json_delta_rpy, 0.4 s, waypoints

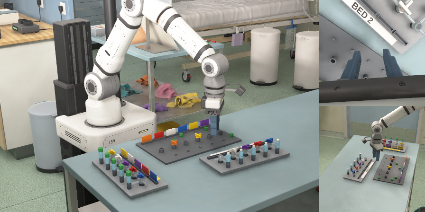R 592 104 947, 1 0 -100, 59 -81 1, 39. Base. Camera 1713 -1031 1604, -74 59 -34, 63 77 -3

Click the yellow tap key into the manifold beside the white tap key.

{"arm": {"position": {"x": -86.5, "y": 9.7, "z": -12.2}, "rotation": {"roll": 0.0, "pitch": 0.4, "yaw": 42.8}}, "base": {"forward": 0.5, "left": 0.0, "turn_left": 0.0}}
